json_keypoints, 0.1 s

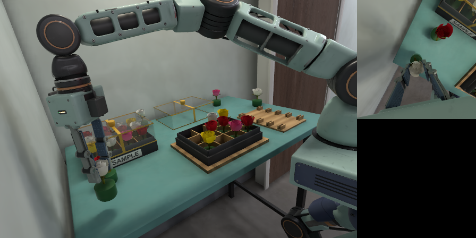R 386 499 130, -1 1 -100, 58 -82 -1, 37. Base. Camera -42 590 371, 73 -58 -35, -66 -75 -12
{"arm": {"points": [386.7, 497.5, 249.9, 369.4, 521.8, 130.2, 402.1, 475.6, 129.5]}, "base": [0.0, 0.0, 0.000]}

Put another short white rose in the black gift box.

{"arm": {"points": [380.0, 455.3, 280.9, 362.8, 479.4, 161.2, 395.2, 433.5, 160.5]}}
